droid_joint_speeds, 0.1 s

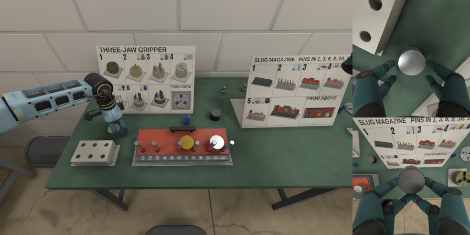R joints 133 76 -102 85 -85 104 -81, 468 -477 350, 28 0 -96, 0 -100 0, 42, tips 19 -29 130, 19 30 131, -19 5 129, -19 -4 130. L joints 87 48 -102 89 -92 76 72, 516 246 32, 0 0 -100, 86 51 0, 63, tips 19 39 131, 19 -40 131, -19 -40 131, -19 40 131. Torso joints 739. Base. Head 0 50. Camera 132 -2 554, 64 0 -77, 0 -100 0

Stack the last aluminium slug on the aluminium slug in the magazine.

[0.00, 0.00, 0.00, 0.00, 0.00, 0.00, 0.00, 0.75, 0.000, 0.000, 0.000, 0.000, 0.000, 0.000, 0.000, 0.000, 0.000, 0.000, 0.000, 0.000, 0.00, 0.00, 0.00, 0.00, 0.00, 0.00, 0.00, 0.50, 0.000, -0.049, 0.000, 0.000, 0.050, 0.000, 0.000, 0.052, 0.000, 0.000, -0.051, -0.001, 0.000, 0.000, 0.000, 0.00, 0.00, 0.00]
